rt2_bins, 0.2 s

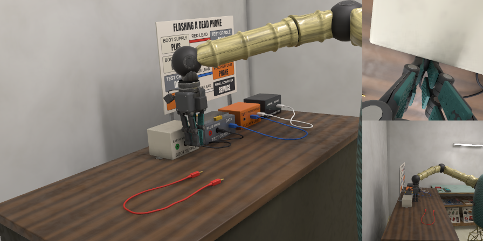R 762 -111 54, -2 -1 -100, 11 -99 1, 10. Base. Camera -106 685 400, 74 -63 -24, -67 -74 -8

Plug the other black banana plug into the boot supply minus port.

0 131 128 128 128 128 128 255 128 128 128
